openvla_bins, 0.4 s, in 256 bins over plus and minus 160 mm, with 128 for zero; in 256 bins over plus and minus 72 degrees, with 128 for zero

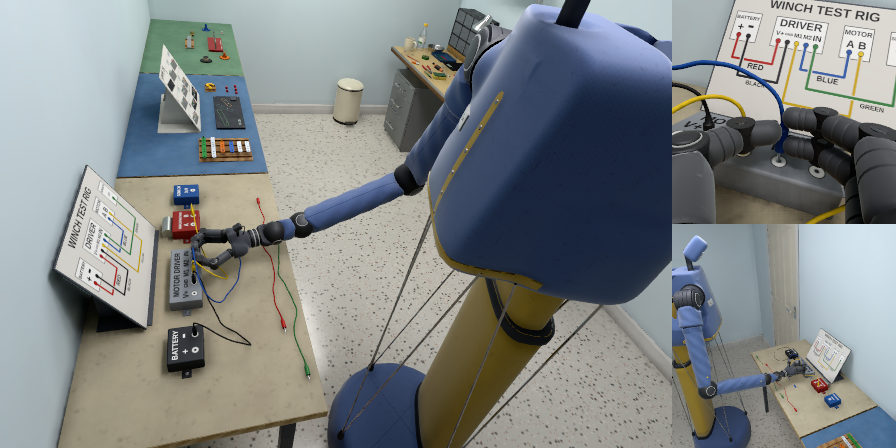R -440 89 1265, -89 23 -39, -43 -69 58, 0, tips 0 -14 159, 15 8 160, -15 10 161. Base. Camera 1017, 13 -76 -64

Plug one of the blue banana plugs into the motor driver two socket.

127 131 130 128 128 128 0 128 128 128 128 128 128 128 128 128 128 128 128
